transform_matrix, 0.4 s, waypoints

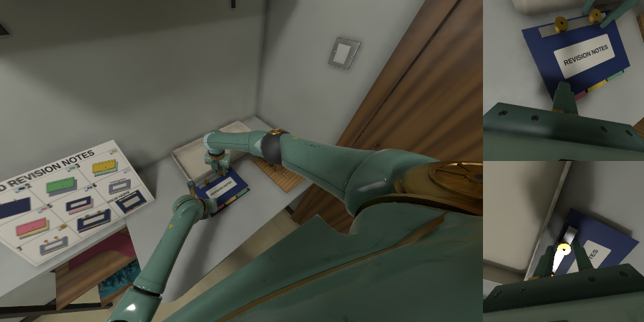R 562 -188 44, -1 0 -100, -71 -71 1, 37. L 435 -79 37, 36 -37 -86, -46 -87 18, 0. Base. Head -31 50. Camera 109 -39 681, 55 -33 -77, -51 -86 0
right matrix: 0.707 -0.707 -0.005 0.562 -0.707 -0.707 -0.003 -0.188 -0.001 0.006 -1.000 0.044; gripper: 0.037
left matrix: 0.812 -0.464 0.355 0.435 -0.334 -0.867 -0.369 -0.079 0.479 0.181 -0.859 0.037; gripper: 0.000
base: 0.000 0.000 0.000
head: -0.537 0.872

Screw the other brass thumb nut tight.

right matrix: 0.987 0.163 -0.007 0.561 0.163 -0.987 -0.007 -0.189 -0.008 0.005 -1.000 0.042
left matrix: 0.814 -0.463 0.351 0.435 -0.337 -0.868 -0.364 -0.078 0.473 0.179 -0.863 0.033
